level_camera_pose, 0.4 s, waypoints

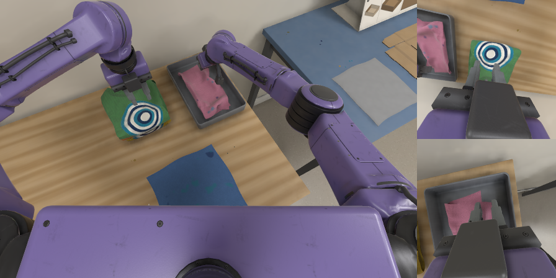R -15 616 602, -26 84 47, 89 2 46, 24. L -189 455 331, 0 100 0, -89 0 -46, 30. Base. Head 0 66. Camera 657, 0 91 41, 100 0 0
R496654401474584547589502546024 L453614333500600500411500454030 B500500500 E500500

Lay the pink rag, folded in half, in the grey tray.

R496659401474584547589502546024 E500499
